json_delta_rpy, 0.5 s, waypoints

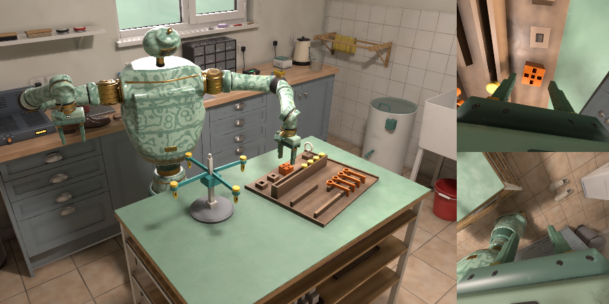R 335 -393 275, -1 0 -100, 1 -100 0, 60. L 431 469 86, 0 0 -100, -95 -32 0, 66. Base. Camera 1763 -230 904, -84 27 -47, 31 95 -1

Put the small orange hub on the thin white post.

{"right": {"position": {"x": 0.6, "y": -0.6, "z": -0.5}}, "left": {"position": {"x": -2.0, "y": 0.5, "z": -56.1}, "rotation": {"roll": 0.2, "pitch": 0.0, "yaw": -0.4}}, "base": {"forward": -0.2, "left": 0.0, "turn_left": 0.0}}
